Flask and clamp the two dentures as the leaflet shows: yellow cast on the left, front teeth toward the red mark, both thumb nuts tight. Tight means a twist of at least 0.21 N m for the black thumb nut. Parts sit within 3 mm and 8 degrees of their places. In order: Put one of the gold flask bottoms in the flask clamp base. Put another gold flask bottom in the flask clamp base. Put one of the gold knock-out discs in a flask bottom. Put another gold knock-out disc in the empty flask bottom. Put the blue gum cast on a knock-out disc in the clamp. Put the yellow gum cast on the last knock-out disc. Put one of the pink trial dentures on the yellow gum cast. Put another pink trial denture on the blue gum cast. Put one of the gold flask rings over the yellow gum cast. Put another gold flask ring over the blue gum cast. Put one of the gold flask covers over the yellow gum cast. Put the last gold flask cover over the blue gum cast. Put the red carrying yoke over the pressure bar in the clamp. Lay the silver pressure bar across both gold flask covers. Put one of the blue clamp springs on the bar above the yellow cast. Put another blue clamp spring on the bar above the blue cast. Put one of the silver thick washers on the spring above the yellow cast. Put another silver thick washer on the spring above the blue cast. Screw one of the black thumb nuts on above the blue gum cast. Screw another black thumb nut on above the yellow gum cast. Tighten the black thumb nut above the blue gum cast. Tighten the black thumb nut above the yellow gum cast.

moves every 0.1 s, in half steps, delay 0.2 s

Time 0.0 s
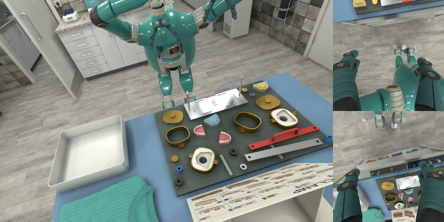C544 R479604480500600501600500504126t500425646i512574647m488574647e407560488 L551588491500600500400500495126t500575645i512426647m488426647e602566531

hold
B503501502
B512504509
B525508517
B537512525
B547516532
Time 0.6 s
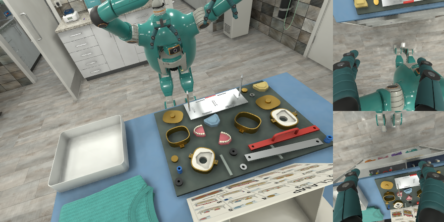C544 R482603478500600500600500506126t500425646i512574647m488574647e408560486 L553588490501600500400501493126t500575645i512426647m488426647e603566530

B555518537
B559520540
B560521542
B560521542
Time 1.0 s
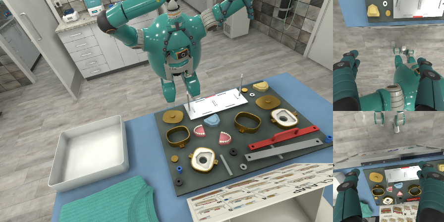C544 R500604457500600501599500516126t500425646i512574647m488574647e424560461 L570588476500600500401500484126t500575645i512426647m488426647e614566523

B556519539
B550517534
B541514528
B531510522
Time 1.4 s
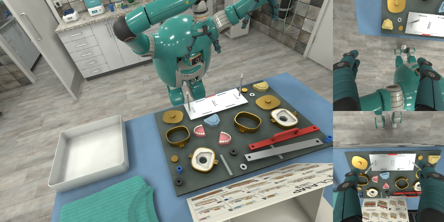C544 R525604435500600501596500528126t500425646i512574647m488574647e449560430 L592589463500600500404500472126t500575645i512426647m488426647e630566515

B519506514
hold
hold
R494500502500502500500t500501500i500499500m500499500 L496500502500498500500t500499500i500501500m500501500 B500500500
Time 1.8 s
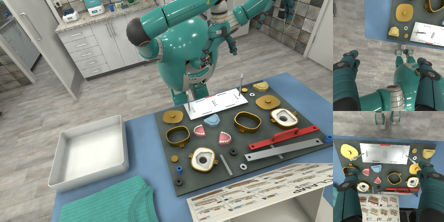C544 R537604426500600501594500533126t500425646i512574647m488574647e464560415 L603589458500600500406500466126t500575645i512426647m488426647e639566512

R492510480500512500500t500505500i500495500m500495500 L500520478500492500500t500495500i500505500m500505500e502508482
R490526452500526500500 L504546446500482500500
R480542424500542500500t500504500i500496500m500496500 L500566420500472500500t500495500i500505500m500505500
R468548410500554500500t500504500i500497500m500497500 L496576408500466500500t500496500i500504500m500504500
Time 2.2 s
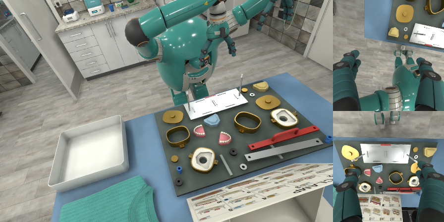C544 R536605425500600501596500527125t500428646i512570647m488570647e464560414 L603591455500600500407500462126t500572646i512429647m488429647e639567510

R464554400500560500500t500508502i500494501m500494501e458526484 L498584400500464500500t500492503i500506502m500506502
R466556396500562500500t500501500i500499500m500499500e462524486 L500588398498464500500t500499500i500501500m500501500
R468556396498562500500t500507501i500494501m500494501e472526486 L502588398498462500500t500494501i500506501m500506501
R468556396498562500500t500517502i500486502m500486502e476530486 L500588398498462500500t500485502i500513502m500513502
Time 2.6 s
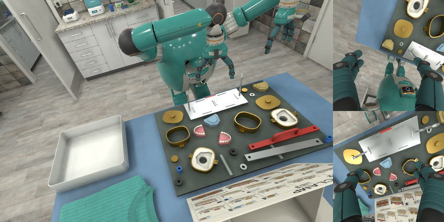C544 R528617402500600501598501482113t500435647i512565647m488565647e454567409 L602610433500600501421501438113t500565647i512435648m488435648e637569495

R466558396500562500500t500501500i500499500m500499500e480532486 L500588398498462500500t500499500i500501500m500501500
R466556396500562498500t500492498i500506498m500506498 L500586398498462500500t500507498i500494498m500494498
R466556396498562500500i500509498m500509498 L500586398498462500500
R468556398498562500500 L500586400498464500500
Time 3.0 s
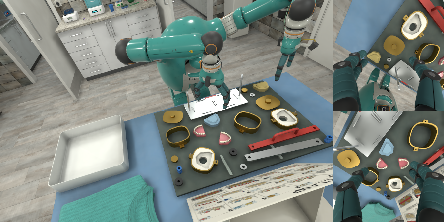C544 R520630380500600501579501439105t500439647i512561648m488561648e450574406 L602628411500600501442501419105t500561647i512439648m488439648e632573478

R468556398498562500500 L500584400498464498500
R468556398498560500500e518532486 L500582406498466498500i500499500m500499500
R468554400498558500500e524532488 L498566430498474500500
R472548410498554500500 L500546460498484500500
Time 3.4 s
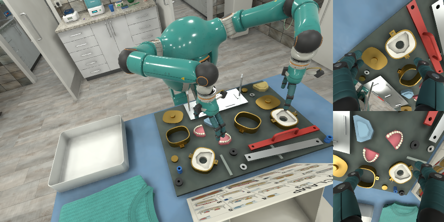C544 R514641361500600501549501413115t500433646i512565647m488565647e452580403 L601644393500600501462501407116t500567646i512434646m488434646e625580465

R482540440498536500500 L502522484
R492530470498518500500
R496516488498508500500 L500498500
hold
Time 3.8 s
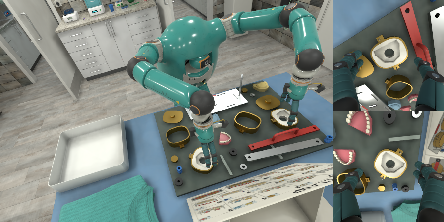C544 R508651345500600501518501402116t500433645i512565647m488565647e458587400 L601653385500600501472501404117t500567645i512434646m488434646e619587456

hold
hold
hold
R496516500 L496522498500502500500
R490534500 L492544496
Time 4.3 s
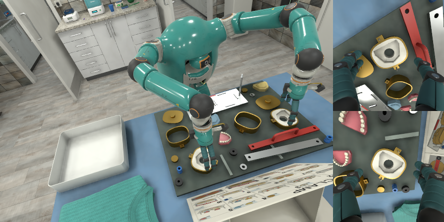C544 R508652344500600500516500401116t500433645i512565647m488565647e458589400 L601653385500600501471500404117t500567645i512434646m488434646e619587456

R490546500 L492548498500502500500e496514490
R496544498 L496534498
R500536500 L498516500
R500524500
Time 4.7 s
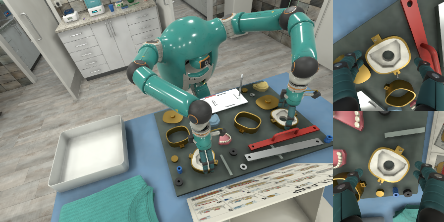C544 R506659344500600500516500401116t500433645i512565647m488565647e456591399 L600660384500600500470500405117t500567645i512434647m488434647e619590455

R500512500
hold
hold
Rt500506500i500496500m500496500 Lt500495500i500504500m500504500
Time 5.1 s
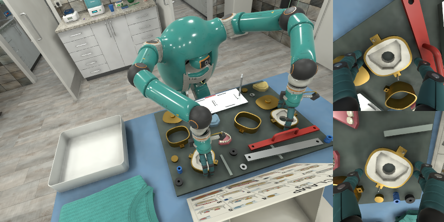C544 R506664344500600500516500401115t500433645i512565647m488565647e456594399 L600662384500600500470500405116t500567645i512434647m488434647e619590455

Lt500494500i500505500m500505500
Rt500505500i500496500m500496500 Li500505500m500505500
Rt500502500i500496500m500496500 Li500505500m500505500
Ri500496500m500496500 Lt500499500i500505500m500505500
Rt500502500i500496500m500501500 Lt500498500i500501500m500501500
Rt500498500i500495500m500501500 Lt500500501i500501500m500501500
Rt500506501m500494501 Lt500488502i500511502m500511502
Rt500521501i500484501m500482501 Lt500473501i500523501m500523501
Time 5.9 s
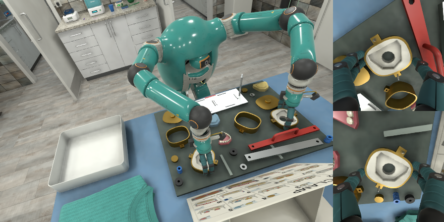C544 R506663344500600500516500401104t500439646i512558647m488561647e456594399 L600662384500600500470500405105t500561646i512440646m488440646e619590455

Rt500535499i500473501m500472501 L500500500t500462498i500532500m500532500
Rt500538498i500470500m500469500
Rt500539496i500469499m500468499 Lt500462496i500532499m500532499
hold
Ri500469499
Rm500468499
L500496500
L500476500
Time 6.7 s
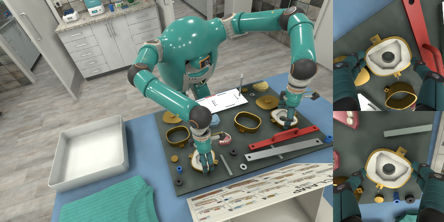C544 R506663344500600500516500401099t500442646i512557647m488559647e456594399 L600662384500600500470500405099t500559646i512442647m488442647e619590455

L496450500500504500500
L476428506498516500500
L450424516500532500500
L418448524500552500500
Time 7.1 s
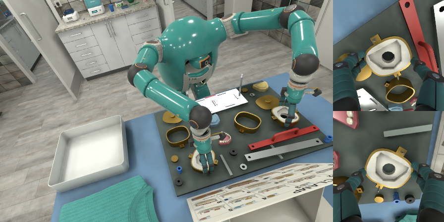C544 R506663344500600500516500401099t500442646i512556647m488558647e456594399 L599655385500600500468500405099t500559646i512443647m488442647e619588455

L396482534500570500500
L386500544500578500500
L388498554500580502500e486486496
L398498568500582502500e490484500
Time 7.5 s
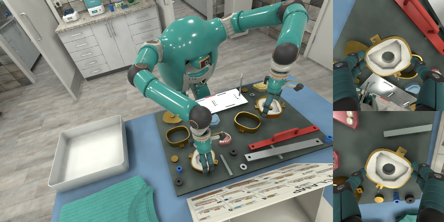C544 R506663344500600500516500401099t500442646i512556647m488558647e456594399 L581647391500600500432500427099t500559646i512443647m488442647e616582456

L410500582500582502500e498488504
L422500594500580502500e504490508
L430500598500578502500e508492510
L440508594500570502500e502496504
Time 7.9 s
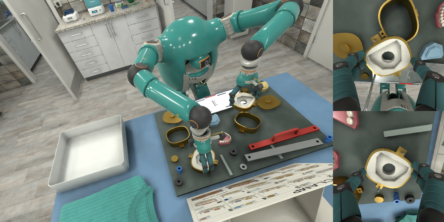C544 R506663344500600500516500401099t500441646i512556647m488558647e456594399 L558647409500600499401500487099t500559646i512443647m488442647e615579457

L452518580500558500500
L470528548502536500500
L490536518
R500500500500498502500 L500524500
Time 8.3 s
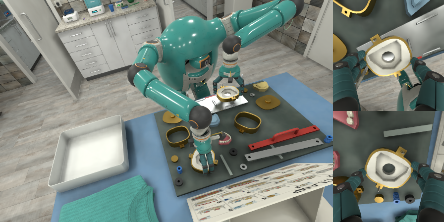C544 R506663344500600500516500401099t500442646i512556647m488559647e456594399 L548651426500600499404500529099t500559646i512443647m488442647e614579456

hold
hold
hold
hold
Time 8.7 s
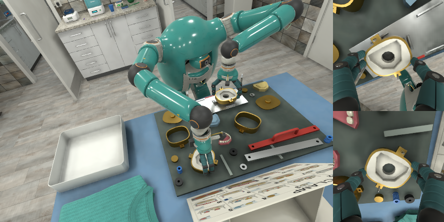C544 R506663344499600500516500401099t500442646i512556647m488558647e457594399 L548655426500600500404499529099t500559646i512443647m488442647e615581455

L500506500498500500500
L498514498498502500500
L498516498
L500514500
L500508500
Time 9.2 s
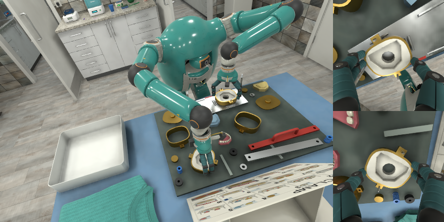C544 R506663344499600500516500401099t500442646i512556647m488558647e457594399 L548657425500600499405500530099t500559646i512443647m488442647e615582455

L500502500
hold
L500502500500500500500
L500504500t500471500i500523500m500524500
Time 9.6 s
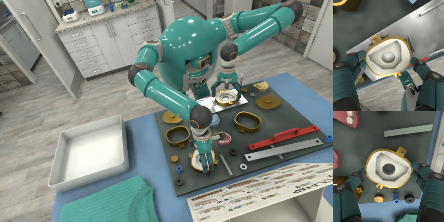C544 R506663344499600500516500401099t500442646i512556647m488558647e457594399 L548658425500600499405500530099t500559646i512443647m488442647e614583454

Lt500490501i500508501m500508501
Lt500501500i500499500m500499500
Lt500502500i500498500m500498500
Lt500503500i500497500m500497500
Lt500503500i500497500m500497500
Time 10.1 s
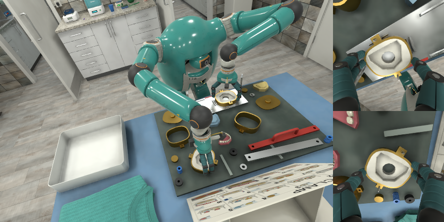C544 R506663344499600500516500401099t500442646i512556647m488559647e457594399 L548658425500600499405500530103t500561646i512441647m488441646e614583454

hold
Lt500502500i500499500m500499500
Lt500499500
Lt500499500
hold
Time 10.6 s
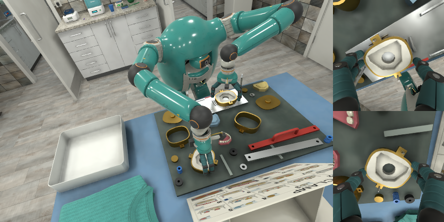C544 R506663344499600500516500401099t500442646i512556647m488558647e457594399 L548659425500600499405500530109t500564645i512438647m488438647e614583454

Lt500499500
hold
R500496500 L500494500
R500476500 L500472500
R502454506500502500500 L504448498
R518446536498514498500e488458512 L524430496e516464530
R536456572498528498500e484452512 L550426494
R548474596500536500500e486458514 L582448498
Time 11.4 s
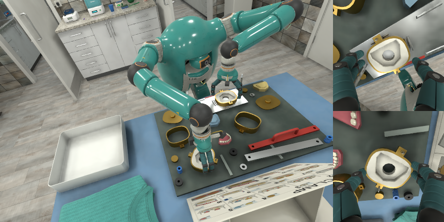C544 R506659344499600500516500401099t500441646i512556647m488558647e456592399 L548653425500600499405500530108t500563645i512438647m488438647e615581456

R552488606500540500500e492462514 L600474508
R546502614502542500500e494470512 L594490542
R540494616502544498500e494466514 L572486572
R524498622502546498500e490468514 L546490578
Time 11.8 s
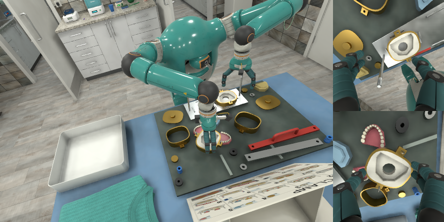C544 R517654365499600499488499401099t500441646i512556647m488558647e453581403 L566642426499600499405500530108t500563645i512438647m488438647e629577471

R510500622502546498500e488466516 L528494560
R498498618502544498500e484466518 L512498530
R488500618502542498500e484466520 L504500510
R480500618502540498500e486468520 L500500500502500500500
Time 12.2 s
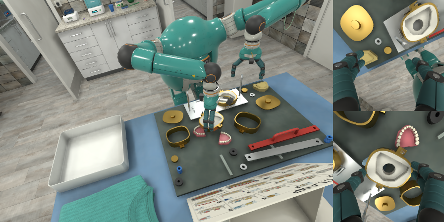C544 R522654391500600499457499410099t500441646i512556647m488558647e451574406 L576640440500600499405500530108t500563645i512438647m488438647e636576483

R480500608500538500500e492470518
R486506574500528500500e502484510
R494512540502516500500e504494502 L500500500
R498508514
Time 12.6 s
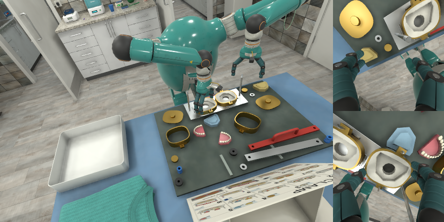C544 R519654412501600498435499424099t500441646i512556647m488558647e449568409 L576640440500600500405500530108t500563645i512438647m488438647e636577483

hold
hold
hold
hold
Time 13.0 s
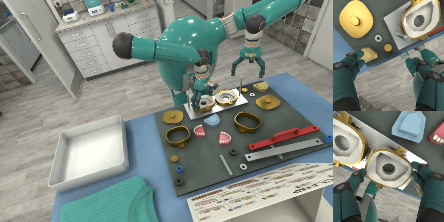C544 R518656418501600499430500429099t500441646i512556647m488558647e450568410 L576640440500600500405500530108t500563645i512438647m488438647e636576483

Lt500501500i500499500
Lt500504501i500496501m500497501
Lt500508501i500492501m500492501
Lt500509500i500490500m500490500
Lt500508499m500492499
Li500496499
hold
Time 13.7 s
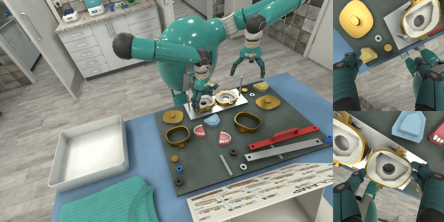C544 R518656418501600499430500429099t500441646i512556647m488558647e450568410 L576640440500600500405500530124t500571646i512430647m488430647e636576483

hold
hold
R500506500
R500512500
R500516502
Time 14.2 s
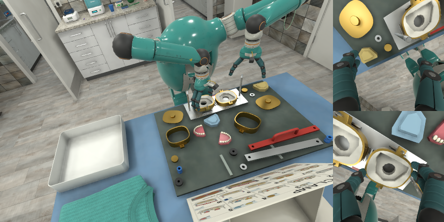C544 R518656417501600499430500429099t500441646i512556647m488558647e450568409 L576640440500600500405500530126t500575645i512426646m488426646e636576483

R500514502500502500500
R500508500
hold
R500500500
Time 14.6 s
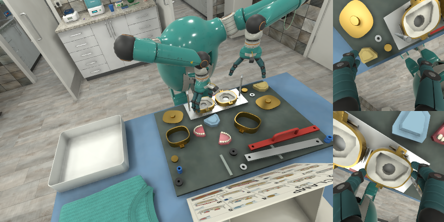C544 R518659418501600499429500429099t500441646i512556647m488558647e451569408 L576640440500600500405500530126t500575645i512426646m488426646e636576483

hold
R500502500t500529500i500477500m500476501
Rt500510501i500492501m500492501
Rt500499500i500501500m500501500
Rt500498500i500502500m500502500
Rt500497500i500503500m500503500
Rt500497500i500503500m500503500
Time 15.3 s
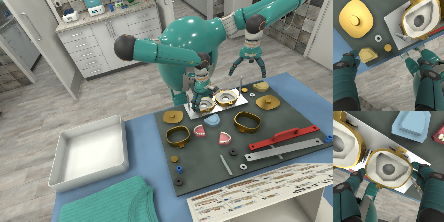C544 R518660418501600499429500429103t500439645i512558647m488561647e451569408 L576640440500600500405500530126t500575645i512426646m488426646e636576483

hold
Rt500498500i500501500m500501500
Rt500499500m500498500
Rt500501500m500498500
hold
Ri500501500
Rt500501500
R500494500 L500494500
R500466498 L500466500500496500500
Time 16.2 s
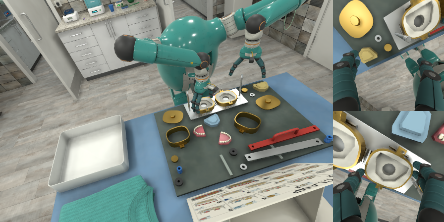C544 R518660418501600499429500429108t500437645i512561647m488561647e451569408 L576640440500600500405500530126t500575645i512426646m488426646e636576483

R494438490 L500440500500488500500t500495500i500505500m500505500
R470434456 L500444500500478500500t500487500i500513500m500513500
R446446418502500502500e428500518 L500464500502468500500t500488500i500512500m500512500
R432458396 L500474500502462498500t500490500i500511500m500512500
